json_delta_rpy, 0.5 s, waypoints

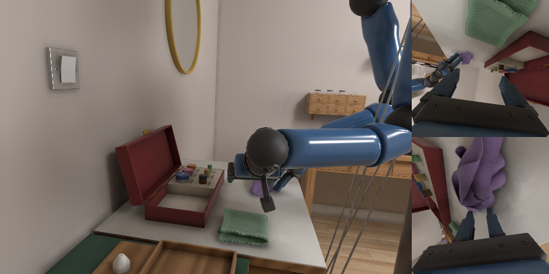R 336 -104 31, 57 35 -74, -64 -39 -67, 30. L 413 176 156, 15 -82 -56, 98 18 0, 90. Base. Camera 388 845 404, 21 -96 -21, -98 -22 3

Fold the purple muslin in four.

{"right": {"position": {"x": 20.2, "y": 12.5, "z": -2.7}, "rotation": {"roll": -0.1, "pitch": 0.2, "yaw": 0.1}}, "left": {"position": {"x": 0.3, "y": 0.1, "z": -0.3}, "rotation": {"roll": 0.1, "pitch": 0.1, "yaw": 0.1}}, "base": {"forward": -0.1, "left": -0.1, "turn_left": 0.0}}
